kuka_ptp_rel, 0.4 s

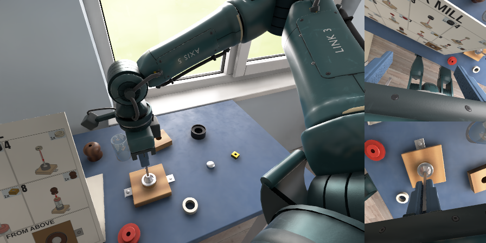R joints 122 35 -122 119 -73 68 -2, 377 -128 121, 1 0 -100, 97 -24 1, 6. L joints 129 38 -99 103 -57 98 -115, 391 141 308, 0 0 -100, 0 -100 0, 110. Torso joints 412. Base. Head -35 40. Camera 98 -48 470, 63 -44 -64, -57 -82 0

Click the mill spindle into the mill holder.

R: PTP_REL {A1 -1.18, A2 -0.28, A3 -0.70, A4 -0.02, A5 -1.48, A6 -1.02, A7 0.54}
R: GRIP(0.5)
L: PTP_REL {A1 0.03, A2 -0.01, A3 0.02, A4 -0.06, A5 0.03, A6 0.05, A7 -0.02}
